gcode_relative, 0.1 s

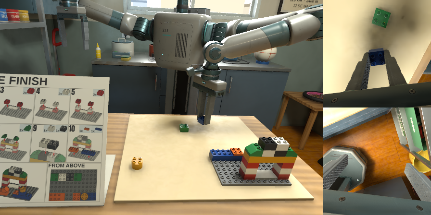R 484 -359 271, 0 0 -100, 0 -100 0, 128. L 473 288 52, 0 0 -100, -56 -83 0, 31. Base. Camera 1198 438 399, -83 -39 -39, -44 90 5

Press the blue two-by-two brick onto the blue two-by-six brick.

T2 G91 G1 X17.8 Y12.7 Z4.6 A0.0 B0.1 C-2.9 S18.3
